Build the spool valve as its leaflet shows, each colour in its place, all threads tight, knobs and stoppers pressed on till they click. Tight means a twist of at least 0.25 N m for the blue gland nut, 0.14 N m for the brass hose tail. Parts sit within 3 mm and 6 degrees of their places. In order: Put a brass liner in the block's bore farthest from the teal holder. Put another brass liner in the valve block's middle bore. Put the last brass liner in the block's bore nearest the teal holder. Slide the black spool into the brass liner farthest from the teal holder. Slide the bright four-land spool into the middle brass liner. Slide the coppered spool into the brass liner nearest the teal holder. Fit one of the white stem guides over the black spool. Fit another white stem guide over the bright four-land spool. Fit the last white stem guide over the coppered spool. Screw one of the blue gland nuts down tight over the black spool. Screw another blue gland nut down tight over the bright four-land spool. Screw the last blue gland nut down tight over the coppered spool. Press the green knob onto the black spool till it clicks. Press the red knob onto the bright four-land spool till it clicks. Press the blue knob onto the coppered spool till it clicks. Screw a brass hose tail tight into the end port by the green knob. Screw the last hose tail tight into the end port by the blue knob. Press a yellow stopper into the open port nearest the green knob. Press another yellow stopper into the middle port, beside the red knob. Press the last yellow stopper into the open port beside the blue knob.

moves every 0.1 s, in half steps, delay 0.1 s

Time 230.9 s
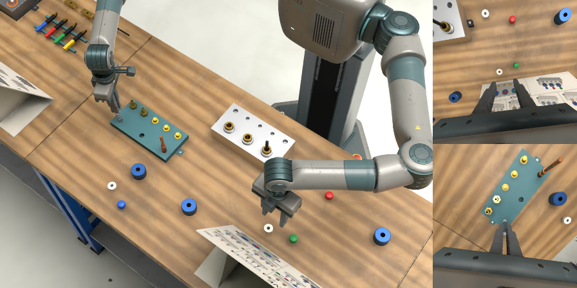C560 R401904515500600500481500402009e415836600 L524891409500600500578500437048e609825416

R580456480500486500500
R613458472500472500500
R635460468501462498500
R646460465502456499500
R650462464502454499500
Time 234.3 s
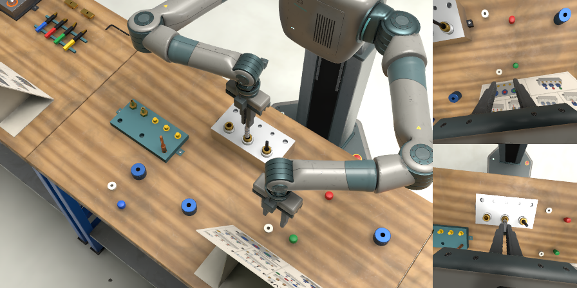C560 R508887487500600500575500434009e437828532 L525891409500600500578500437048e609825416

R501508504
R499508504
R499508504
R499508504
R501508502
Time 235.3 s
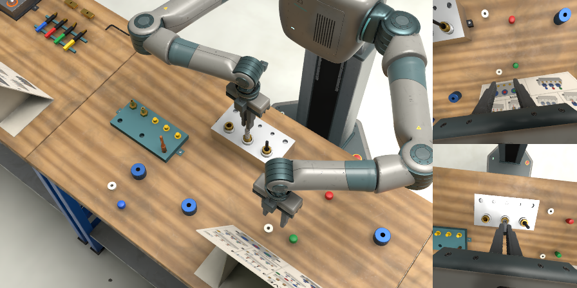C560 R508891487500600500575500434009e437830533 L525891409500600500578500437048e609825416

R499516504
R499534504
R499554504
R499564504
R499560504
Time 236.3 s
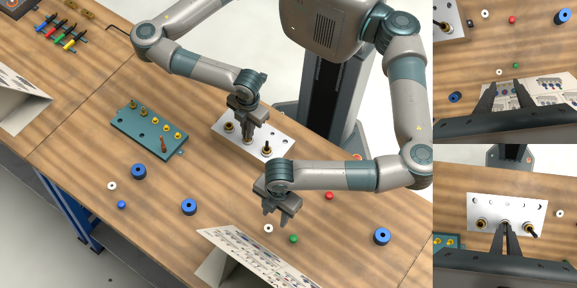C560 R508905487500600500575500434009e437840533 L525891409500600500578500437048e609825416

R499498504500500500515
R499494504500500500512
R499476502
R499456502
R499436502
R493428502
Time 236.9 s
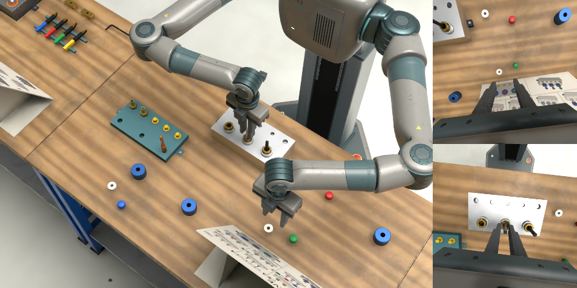C560 R508902487500600500575500434021e437838533 L524891409500600500578500437048e609825416

R469430500502506501500
R438436500502514501503
R401448498500528500500
R374456498500538500500
R356466497500544500500e447480589
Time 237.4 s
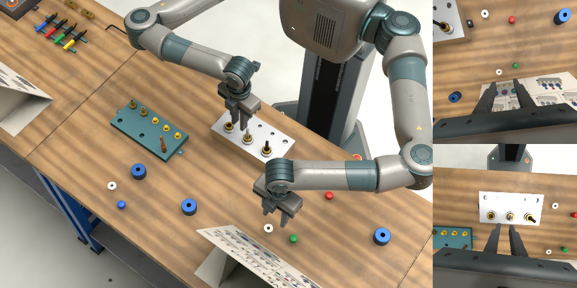C560 R499888487500600500571500429024e432830538 L525891409500600500578500437048e609825416

R350476497500546500505e451486590
R348494497499546502500e459496582
R348510497499548502500
R350526495499548502500
R354534496499546502500
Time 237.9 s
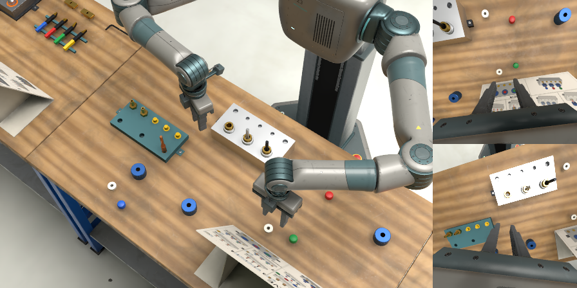C560 R468885486501600500543500410029e423827557 L524891409500600500578500437048e609825416

R369542496499540502500
R389546497499532502500
R424544498499520502500
R457538499
R483526502
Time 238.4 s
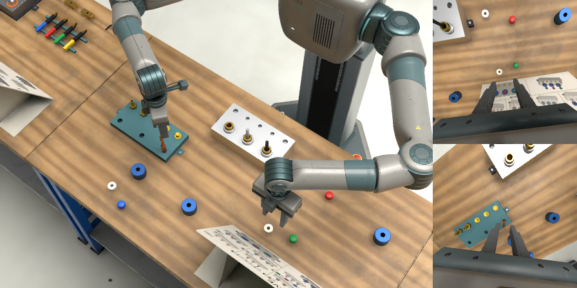C560 R441894485501600501517500401029e419832567 L524891409500600500578500437048e609825416

hold
hold
hold
hold
hold
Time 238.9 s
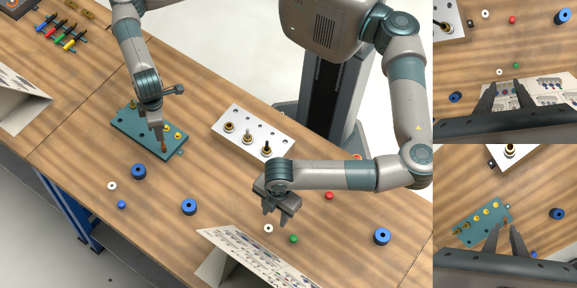C560 R439897485500600500516500401029e419834568 L524891409500600500578500437048e609825416

hold
R504498499
hold
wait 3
R503512503
R505524503
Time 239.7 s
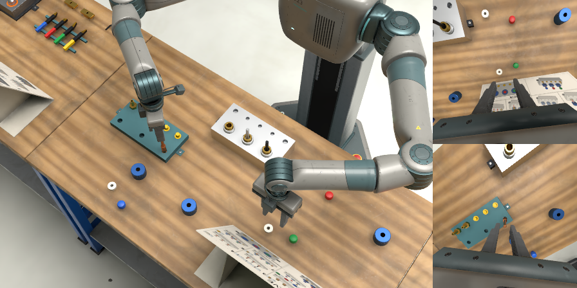C560 R439897485500600500516500401029e419834567 L524891409500600500578500437048e609825416

R505542503
R503550503
R501548502
R502538501
R501524502
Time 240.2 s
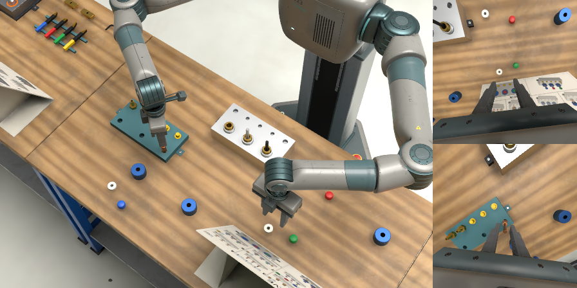C560 R440906485500600501516501401029e419838567 L524891409500600500578500437048e609825416

R502512501498500499471
R499504502
R501502502
hold
hold
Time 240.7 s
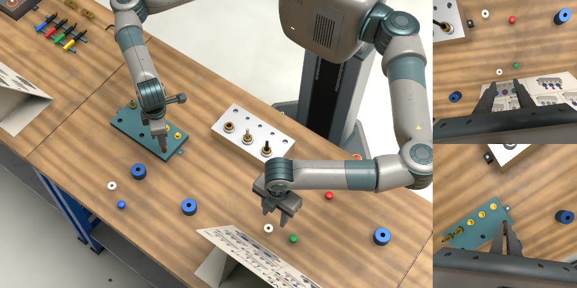C560 R440909485500600500516500401009e419840568 L524891409500600500578500437048e609825416

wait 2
R501482502
R501460502
R508440502
R521432506500496500500
R548426515502484501500e501460488 Le492502500
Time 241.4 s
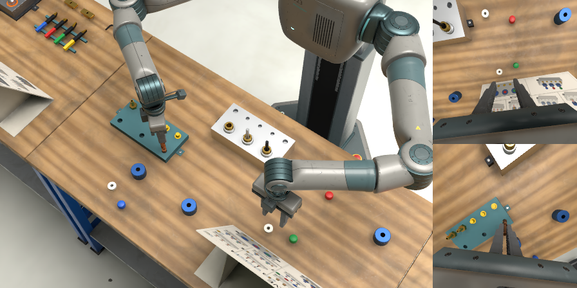C560 R440902485500600500516500401009e419838568 L524891409500600500578500437048e609825416

R575420522502470501500e502454486
R600418529500458500500
R617420533500452500500
R629428537500448500500
R637440539502446499500
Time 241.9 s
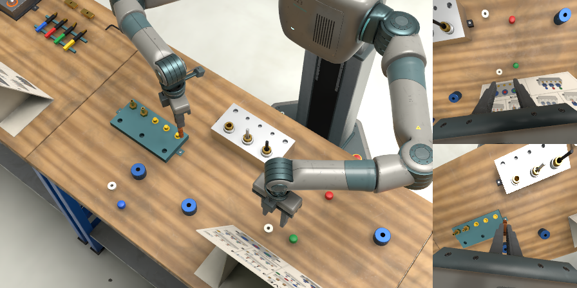C560 R458886489500600499540500408009e419829566 L524891409500600500578500437048e609825416

R641458540502446499500
R640478542502448499500
R628504538501454498500
R609526533501464498500
R575538522501476498500e519520460
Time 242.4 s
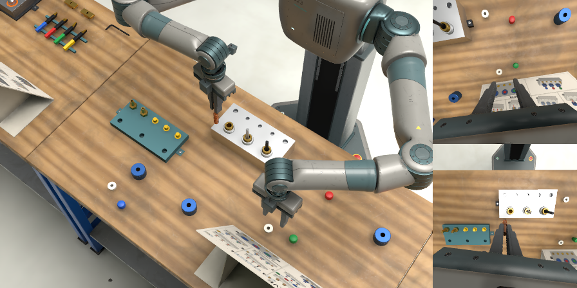C560 R486881497499600500571500429009e424824555 L525891409500600500578500437048e609825416

R542538513
R515528506
R505514503
hold
hold
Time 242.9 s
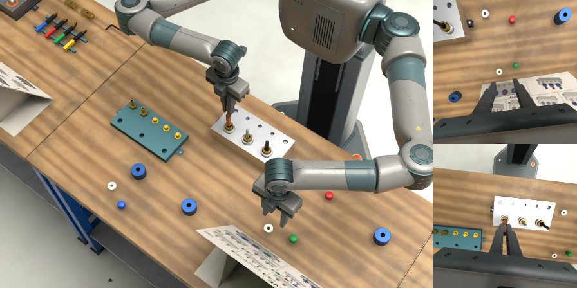C560 R493887499500600500576500435009e426828549 L524891409500600500578500437048e609825416

hold
R501500502
R501504502
R501508504
R501508504
R499508502
R499508502
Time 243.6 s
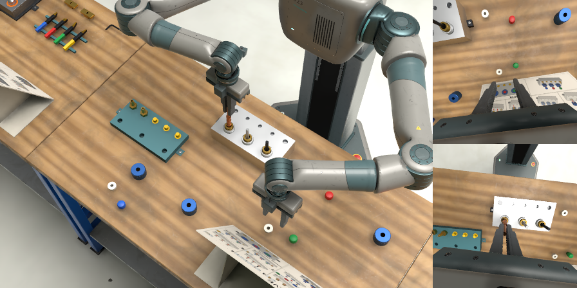C560 R494889499500600500576500435009e426829549 L524891409500600500578500437048e609825416

R499508502
R501508502
R501506502
R501504502
hold
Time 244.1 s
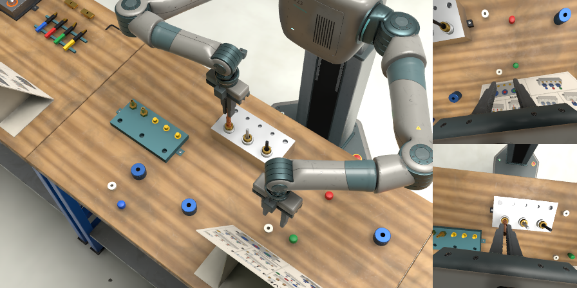C560 R493891499500600500576500435009e426830549 L524891409500600500578500437048e609825416

hold
hold
R501516502
R501534502
R501554502
R499564502
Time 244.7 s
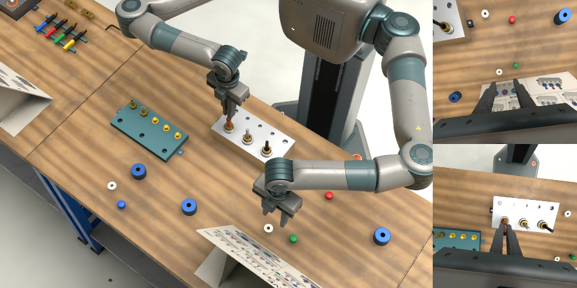C560 R494893499500600500576500435009e426832549 L525891409500600500578500437048e609825416

R499560502
R499548502
R501528502
hold
hold
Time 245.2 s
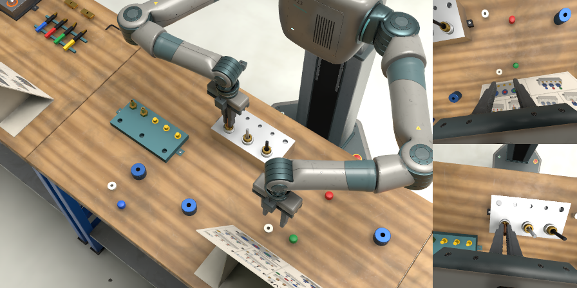C560 R493905499500600500576500435009e426840550 L524891409500600500578500437048e609825416

hold
R501500502500500500515 L491490516
R501496502500500500512 L483486533
R501478502 L478504544
R499454502 L478534544500502500500
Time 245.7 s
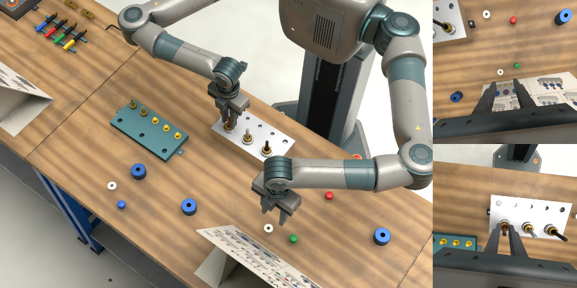C560 R494905499500600500576500435021e426841550 L523890411500600500578500437048e608825416

R499436502 L488576530
R497428503500500500505 L494610513500504500500
R481426507 L502626499e496562501
R458430511500498500520 L506624491499504502500
R418440521 L508598492
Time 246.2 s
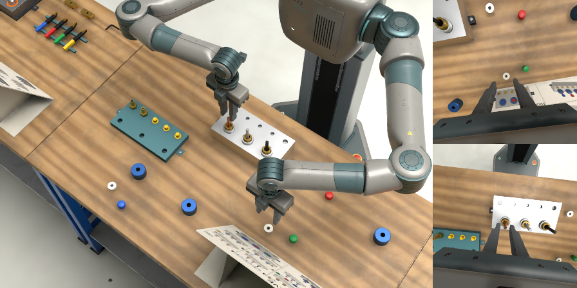C560 R493893499500600500576500435026e426833550 L521906416501600500577500436048e605833416

R388454530500496500505 L505570497
R375482533 L502538501
R382510531500496500500e466512603 L499518502
R413530524502496501500e478518573
R446536515
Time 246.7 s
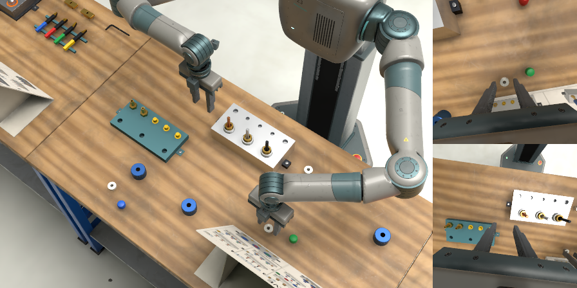C560 R471886504500600500577499436048e418829570 L521921415500600500576500435048e606840417

R475526508
hold
hold
hold
hold
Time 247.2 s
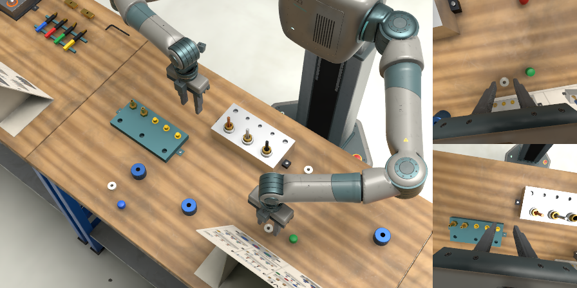C560 R464891506500600500578500438048e417832576 L521922415500600500576500435048e606841417

L501506502
L501514502
R502498501 L501522502
L501520502
L501516502
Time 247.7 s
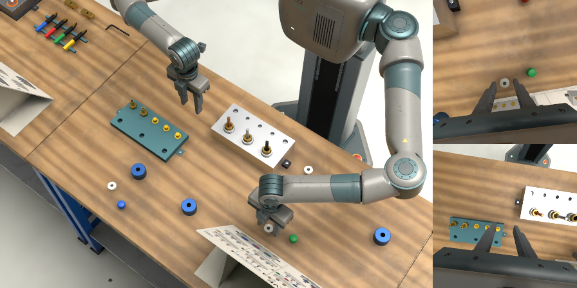C560 R464891506500600500578500437048e417832576 L521924415500600500576500435048e606842417

L501508502500500500460
L501504502500500500460
L502502501500500500460
L502500501500500500490
L502500501500500500490
L502500501500500500490
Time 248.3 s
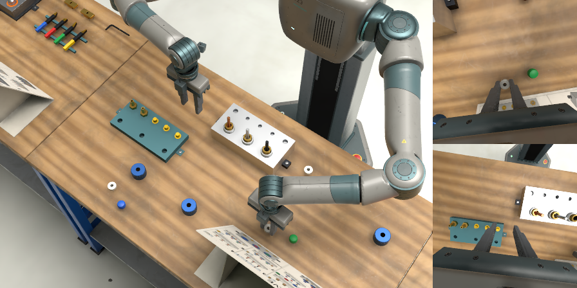C560 R464891506500600500578500437048e417832576 L521926415500600500576500435025e605843417

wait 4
L502484507
L502466515
L502440538
L501422565
L501408589
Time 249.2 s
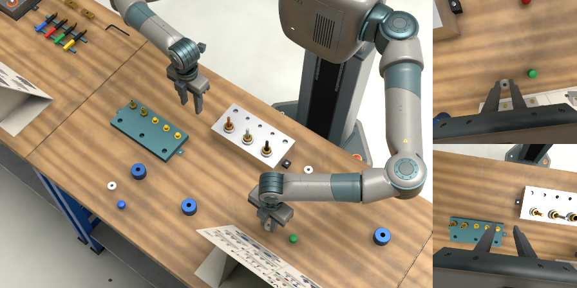C560 R464891506500600501578500437048e417832576 L522922417500600500576500435025e606841417

L503400606
L503398615e475446500
Re499502498 L501400620e468442502
L502402623
L503408627
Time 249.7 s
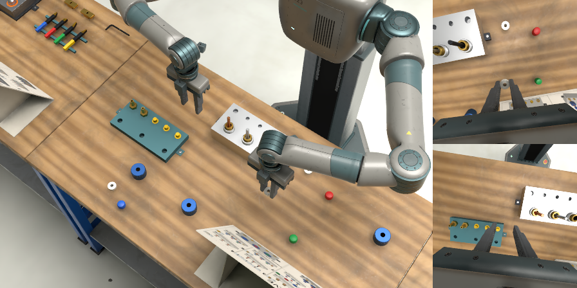C560 R464891506500600500578500437048e417832576 L522901438499600499576500435025e604830416

L504418633
L503434637
L505468630
L503500615
L504524580
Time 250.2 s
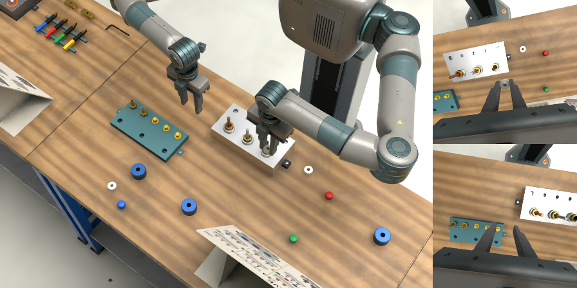C560 R464891506500600500578500437048e417832575 L522886465499600499576500435025e593820419

L503534544
L504526518e489516501
L502514507e496506501
L501504502
hold
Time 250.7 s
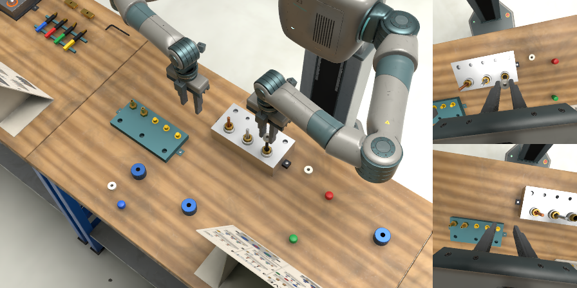C560 R464891506500600500578500437048e417831575 L522891475500600500576500435025e586823420

hold
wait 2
L502500501
L502504501
L502510501
L504512501
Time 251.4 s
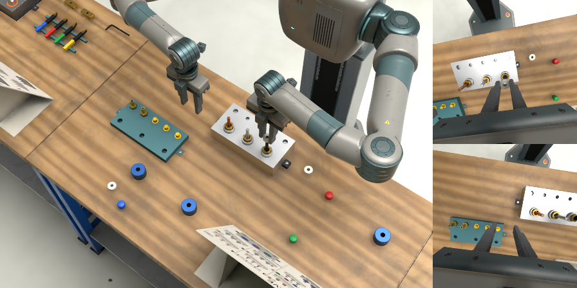C560 R464891506500600500578500437048e417832576 L522892475500600500576500435025e586823420

L504510501
L504508501
L501508502
L501510502
hold
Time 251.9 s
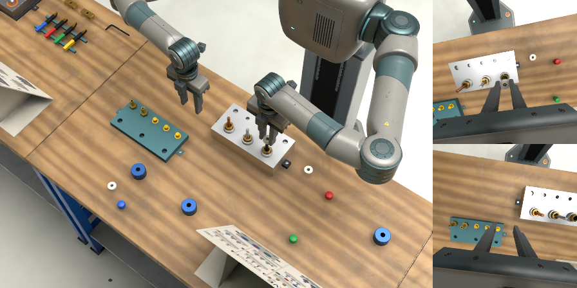C560 R464891506500600500578500437048e417832576 L523894475500600500576500435025e586825420

L502504501
hold
hold
hold
L502512501
L502528501
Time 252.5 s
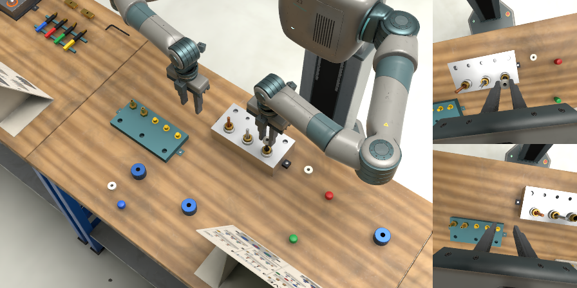C560 R464891506500600500578500437048e417832576 L522895475500600500576500435025e586825420

L502546501
L502556501
L503552503
L501540502
L501524502
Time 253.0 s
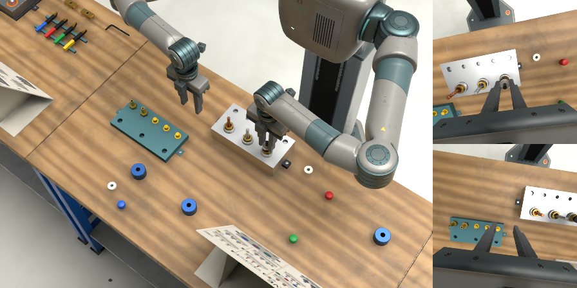C560 R464891506500600500578500437048e417832576 L522904475500600500576500435025e586832420

hold
hold
hold
R496480501 L502498501500500500515
R488458499 L502494501
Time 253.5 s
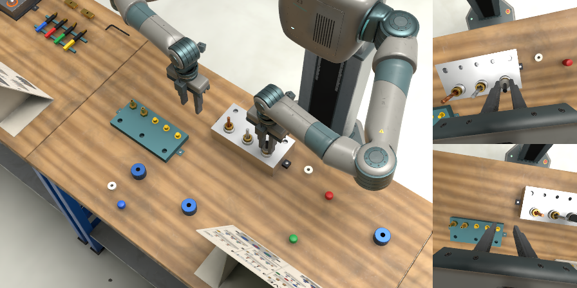C560 R464891506500600500578500437048e417832576 L522907475500600500576500435025e586834420

R468428498 L502476501
R450414495 L504454501
R429426494 L512426503500498500500
R423452494 L524412504500496500500e520438495
R435488495 L547428504500494500500
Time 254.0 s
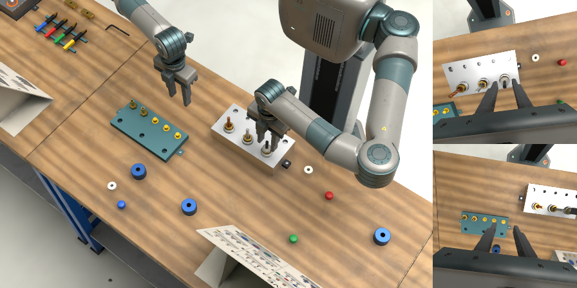C560 R454877505500600500578500437048e416825578 L523899476500600500576500435040e586830420

R453510496 L570460502500492500506
R476516498499500502500 L595508492500490500500
L610546477500488500500
R501502498 L610578461501486498500
L602596451501484498500
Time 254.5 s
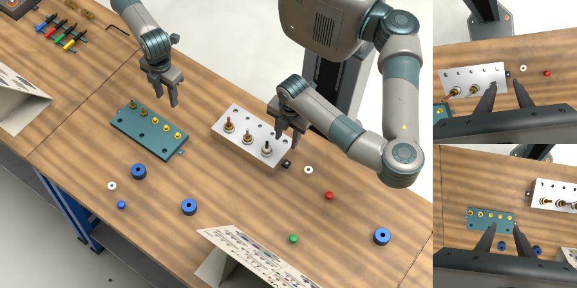C560 R446878504500600500578500438048e416826582 L540897473499600500580500441046e600826417

L585604452501486498500e612568501
L567604460500488500505e594562506
L544586475500492500500
L526564486
L512536495498498499497
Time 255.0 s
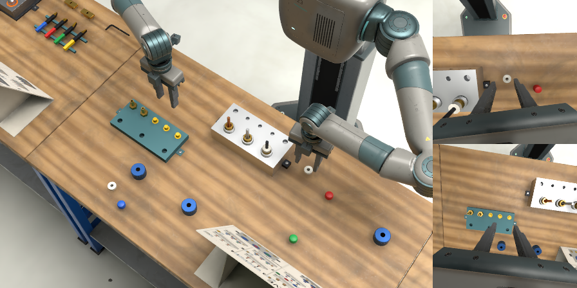C560 R446879504500600500578500437048e416826582 L555918465500600501585500448051e623839416

L504518499
hold
hold
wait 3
L503506503
L505516503
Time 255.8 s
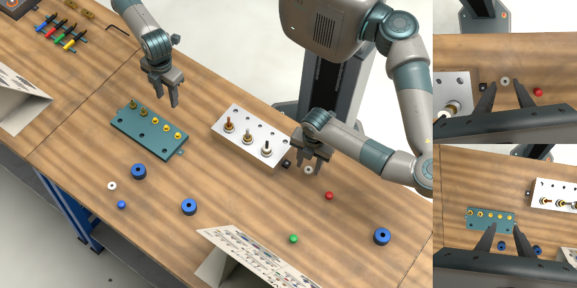C560 R446879504500600500578500437048e416826582 L555921464500600500586500448048e624842417

L505522503
L505522503
L503516503
L501510502499500502460
L501504502499500502460
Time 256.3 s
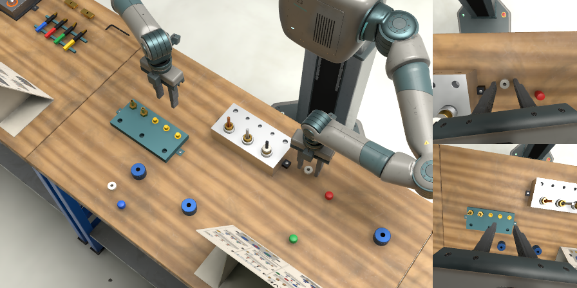C560 R446879504500600500578500437048e416826582 L556925465500600500586500448048e625845417

L501502502500500500461
hold
hold
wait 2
L497478503
L490450508
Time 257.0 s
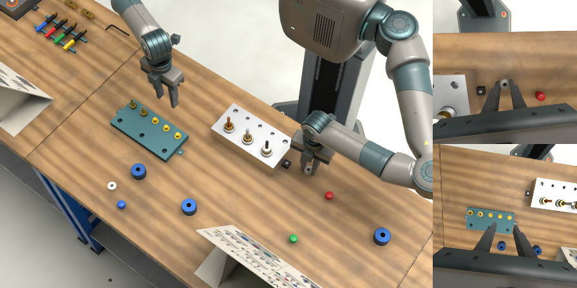C560 R446879504500600500578500437048e416826582 L556926465500600500586500448025e625846417

L467416522500504500500
L443396536500508500500e416438490
L422384552500512500500e384426494
Re501500496 L410380559500512500500e369418502
L401380561500512500500e364418511
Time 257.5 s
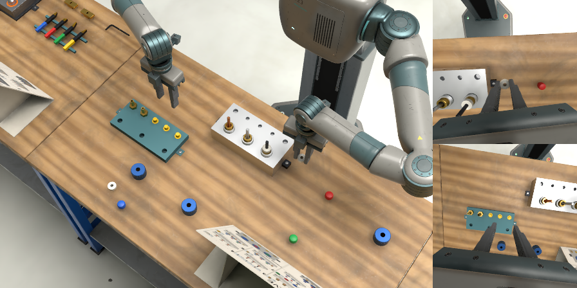C560 R447879504500600500578500437048e416826582 L548910469500600500584500445025e613836416

L395386559502512501500e365420524
L383404558502514501500
L373428555502514501500
L373462549500512500500
L384494539499508502500
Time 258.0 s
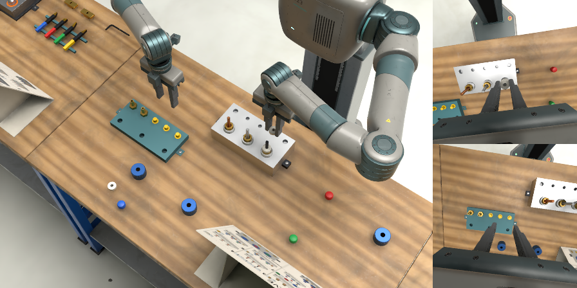C560 R446879504500600500578500437048e416826582 L524888482500600500578500438025e583820421

L419522526
L455534513
L484530504
L500516500
hold
